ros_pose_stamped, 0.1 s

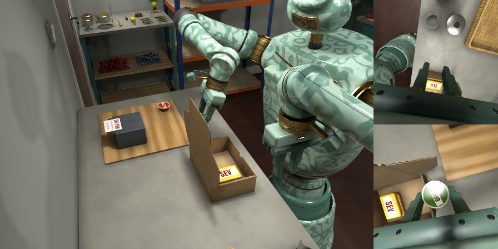R 410 -133 1004, 33 -9 -94, -21 -98 2, 51. L 412 262 1102, 1 -1 -100, 99 -14 1, 28. Base. Camera 803 606 1575, -33 -74 -58, -90 44 -4
right_pose: {position: {x: 0.4101, y: -0.1333, z: 1.0043}, orientation: {x: 0.979, y: -0.101, z: 0.173, w: 0.030}}
right_gripper: {position: 0.0514}
left_pose: {position: {x: 0.4120, y: 0.2617, z: 1.1016}, orientation: {x: 0.755, y: 0.656, z: 0.001, w: 0.005}}
left_gripper: {position: 0.0280}
base: {forward: 0.0000, left: 0.0000, turn_left: 0.000}

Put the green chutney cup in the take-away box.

right_pose: {position: {x: 0.4216, y: -0.0756, z: 0.9837}, orientation: {x: 0.981, y: -0.087, z: 0.172, w: 0.022}}
right_gripper: {position: 0.0503}
left_pose: {position: {x: 0.4122, y: 0.2618, z: 1.1015}, orientation: {x: 0.755, y: 0.656, z: 0.000, w: 0.006}}
